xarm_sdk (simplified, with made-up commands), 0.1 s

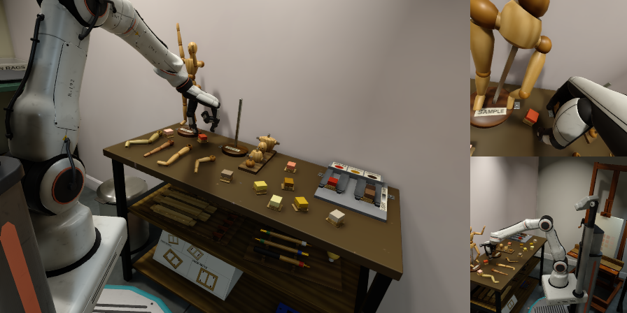R 641 -277 71, 3 -7 -100, 41 -91 8, 31, tips 21 30 177, 22 102 178, 9 62 105, -14 57 94, -30 56 84. Base. Camera -404 -333 450, 90 -7 -43, -3 -99 11
arm.set_servo_cartesian([641.4, -276.5, 70.6, 175.6, 0.1, 24.3])
arm.set_gripper_position(192)
arm.move_thumb(21.1, 30.1, 176.7)
arm.move_index(21.8, 102.3, 177.7)
arm.move_middle(8.6, 61.9, 105.4)
arm.move_ring(-13.9, 56.9, 93.6)
arm.move_little(-30.1, 55.8, 84.2)
base.move(0.0, 0.0, 0.0)

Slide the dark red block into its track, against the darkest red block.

arm.set_servo_cartesian([664.5, -270.9, 63.9, 176.0, -0.4, 26.9])
arm.set_gripper_position(190)
arm.move_thumb(21.3, 29.8, 176.3)
arm.move_index(21.7, 102.1, 177.7)
arm.move_middle(8.6, 62.2, 105.8)
arm.move_ring(-14.0, 56.9, 93.2)
arm.move_little(-30.6, 55.8, 84.3)
